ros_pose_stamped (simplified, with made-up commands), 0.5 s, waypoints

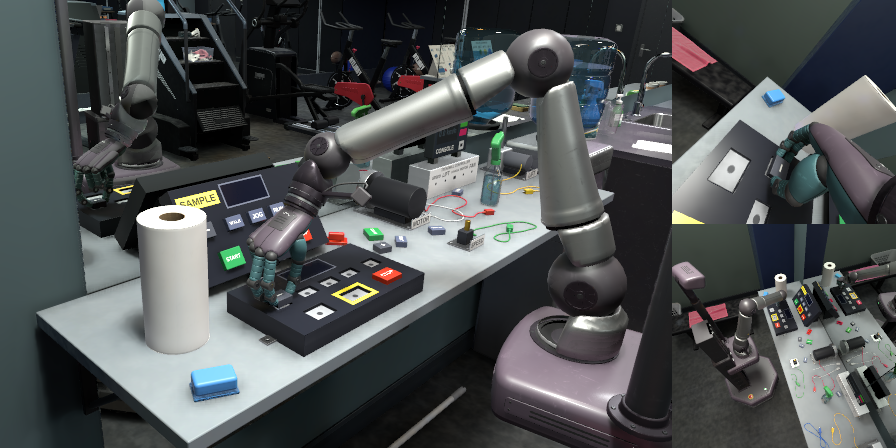R 478 251 57, 0 0 -100, 19 98 0, 27, tips 15 25 124, 24 67 125, 6 67 125, -10 42 56, -22 42 51. Base. Camera -30 942 514, 48 -80 -36, -85 -53 5
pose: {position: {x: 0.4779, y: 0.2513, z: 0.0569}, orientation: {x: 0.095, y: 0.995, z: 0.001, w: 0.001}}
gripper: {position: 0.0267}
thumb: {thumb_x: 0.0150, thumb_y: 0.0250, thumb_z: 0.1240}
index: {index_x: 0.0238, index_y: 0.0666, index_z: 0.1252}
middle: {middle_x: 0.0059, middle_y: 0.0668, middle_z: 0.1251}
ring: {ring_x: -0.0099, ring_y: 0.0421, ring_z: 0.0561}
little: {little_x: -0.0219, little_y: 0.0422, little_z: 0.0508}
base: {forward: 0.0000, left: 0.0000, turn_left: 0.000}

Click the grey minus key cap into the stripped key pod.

pose: {position: {x: 0.4779, y: 0.2517, z: 0.0531}, orientation: {x: 0.095, y: 0.995, z: 0.001, w: 0.001}}
gripper: {position: 0.0121}
thumb: {thumb_x: 0.0160, thumb_y: 0.0350, thumb_z: 0.1220}
index: {index_x: 0.0228, index_y: 0.0606, index_z: 0.1242}
middle: {middle_x: 0.0059, middle_y: 0.0618, middle_z: 0.1231}
ring: {ring_x: -0.0099, ring_y: 0.0431, ring_z: 0.0561}
little: {little_x: -0.0215, little_y: 0.0422, little_z: 0.0507}
base: {forward: -0.0001, left: -0.0001, turn_left: 0.000}
